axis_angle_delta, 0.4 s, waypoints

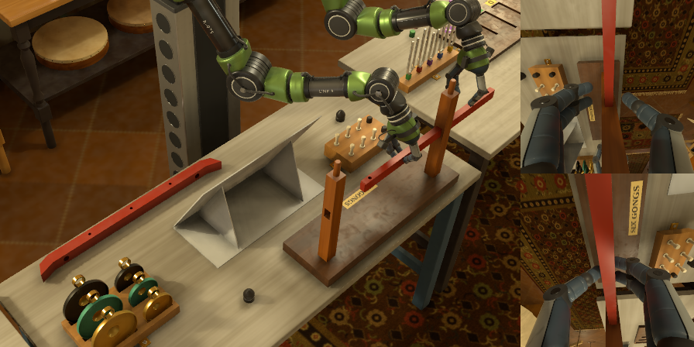R 616 73 224, 0 19 -98, -100 3 0, 12, tips 0 -14 144, 12 15 146, -12 15 146. L 619 327 284, 5 -13 -99, 99 -14 7, 41, tips 0 30 145, 12 -28 146, -12 -29 147. Base. Camera 1313 -1160 1587, -49 49 -72, 70 71 1

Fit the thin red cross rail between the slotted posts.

right position: -0.2 -8.4 0.2; rotation: -0.64 0.58 -0.51 0.6; gripper: 0.0; thumb: 0.0 2.3 -1.2; index: 0.0 -1.9 -0.8; middle: 0.0 -1.9 -0.8
left position: 0.0 -0.1 0.1; rotation: -0.41 -0.61 -0.68 0.3; gripper: 4.1; thumb: 0.0 0.0 0.0; index: 0.0 0.0 0.0; middle: 0.0 0.0 0.0
base: 0.0 0.0 0.1
